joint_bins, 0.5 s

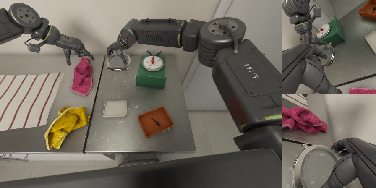R joints 91 10 -107 65 93 -38 8, 629 59 104, 1 1 -100, 66 75 1, 81, tips 13 -15 101, 18 95 101, 3 96 102, -11 93 101, -24 89 85. L joints 103 50 -108 85 129 -59 -57, 553 200 177, 0 0 -100, -19 98 0, 61, tips 13 11 103, 13 -89 104, 5 -36 63, -8 -34 56, -18 -33 50. Torso joints 760. Base. Head -6 57. Camera 125 -6 547, 54 -6 -84, -11 -99 0

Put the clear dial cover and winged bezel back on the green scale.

146 180 128 181 126 121 133 255 128 125 127 128 128 128 128 128 128 128 128 128 128 128 128 127 128 128 128 128 129 128 190 128 128 128 128 128 128 128 128 128 128 128 128 128 128 128 129 128 128 128 128 128
